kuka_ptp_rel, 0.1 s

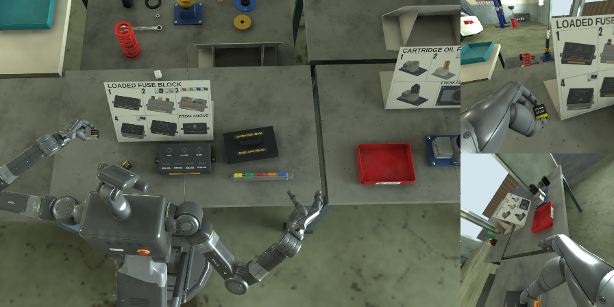R joints 144 146 -73 115 -94 76 -100, 174 -648 188, 95 20 -24, 12 -95 -30, 96, tips 15 -12 123, 21 106 124, 4 106 125, -13 107 122, -28 104 102. L joints 99 87 -77 139 79 -55 76, 404 221 107, 8 -55 -83, -99 -13 0, 13, tips 15 -26 124, 15 -62 125, 7 -45 62, -10 -43 56, -22 -42 51. Torso joints 192. Base. Camera -257 -425 1783, 34 4 -94, 7 -100 -2

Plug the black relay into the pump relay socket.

R: PTP_REL {A1 -0.03, A2 -0.03, A3 0.11, A4 -0.03, A5 0.07, A6 0.04, A7 0.02}
L: PTP_REL {A1 2.93, A2 -3.69, A3 -1.99, A4 -0.08, A5 0.89, A6 -0.44, A7 0.07}
L: GRIP(0.0)
